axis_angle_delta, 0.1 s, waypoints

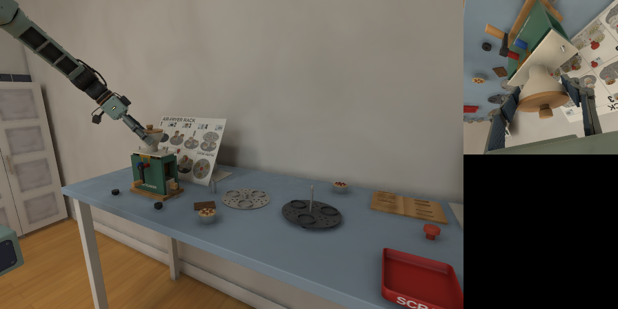R 565 0 218, 46 -44 -77, 69 72 0, 87. Base. Camera -81 -690 373, 86 45 -25, 46 -89 -2

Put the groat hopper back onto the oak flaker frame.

position: 0.0 -0.1 0.0; rotation: -0.60 -0.73 -0.33 0.1; gripper: 10.5
base: 0.0 0.0 0.0
